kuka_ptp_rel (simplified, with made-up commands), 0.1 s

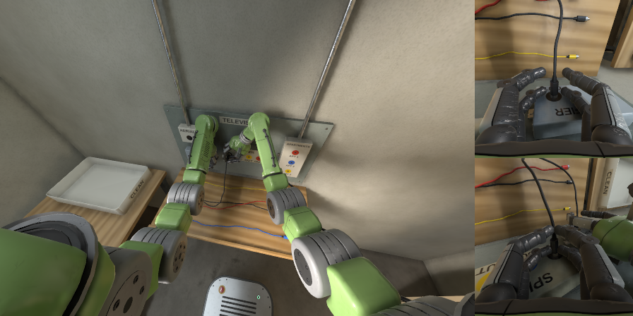R joints -21 47 5 61 73 -126 -13, 609 137 253, 0 50 -87, 4 87 50, 0, tips 19 -7 146, 18 8 148, -18 12 145, -18 -11 145. L joints 3 27 32 49 116 141 28, 614 259 184, -1 14 -99, 3 99 14, 24, tips 19 20 146, 18 -20 146, -18 -20 147, -18 20 147. Torso joints 832. Base. Head 9 48. Camera 104 13 827, 66 11 -74, 16 -99 0

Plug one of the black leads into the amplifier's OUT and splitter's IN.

; hold
